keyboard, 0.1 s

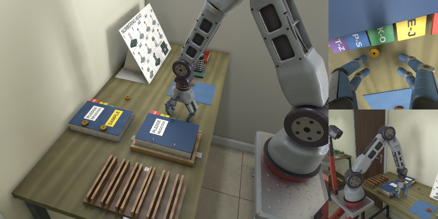R 106 717 824, 3 100 7, -88 -1 47, 69, tips 18 -43 146, 18 42 146, -18 42 147, -18 -42 147. Base. Camera 747, 3 65 76, 100 -5 0

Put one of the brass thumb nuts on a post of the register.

> d5 f1 s1 q3 z9
